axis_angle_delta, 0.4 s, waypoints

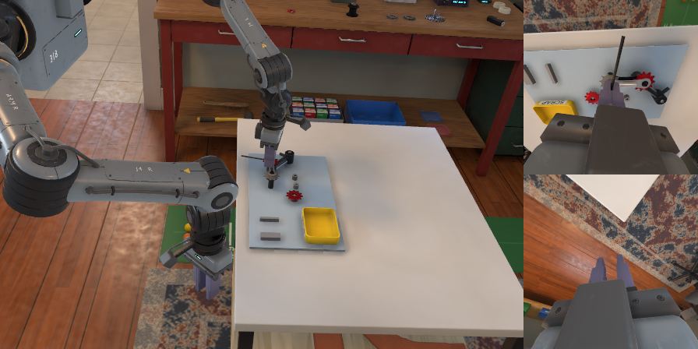R 480 -339 114, 0 0 -100, 81 -59 0, 22. L 560 168 101, 0 0 -100, 8 100 0, 3. Base. Camera 623 -1109 984, -5 81 -59, 99 12 7

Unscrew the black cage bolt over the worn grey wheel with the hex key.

right position: 0.0 0.0 0.0
left position: 0.4 0.8 0.1; rotation: 0.00 0.00 -1.00 52.5; gripper: 0.0
base: 0.0 0.0 0.0
